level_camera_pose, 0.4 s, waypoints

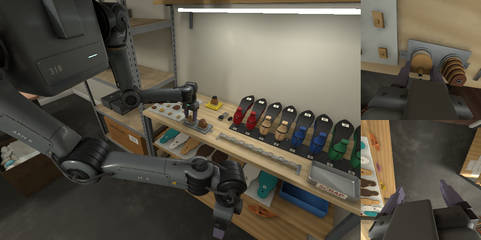R 110 583 262, 0 100 0, -36 0 -93, 94. L 43 645 911, 0 100 0, 80 0 -60, 52. Base. Camera 699, -2 59 81, 100 4 0
R528646316500600500464500407094 L511661478500600500580500440052 B500500500

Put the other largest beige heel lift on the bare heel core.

L510666478500600500580500440042
